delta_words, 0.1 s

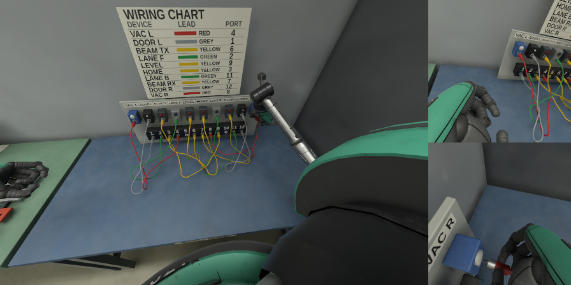R 207 421 576, -30 83 47, 95 31 6, 2, tips 18 34 106, 18 57 108, 7 45 62, -11 43 55, -23 42 51. L -477 372 202, 75 65 15, 24 -5 -97, 11, tips 18 -28 106, 17 -65 108, 6 -43 74, -10 -40 66, -21 -39 60. Base. Head -28 45. Camera 596, 1 72 70, 100 -1 0

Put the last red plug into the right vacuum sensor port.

R away 5 tipaway 0 close 2t501508496i502491494m500500500r501500500l500500500 L right 0 open 1t500501501i500500500m500500500r500500499l500500500 B500500500 E501500
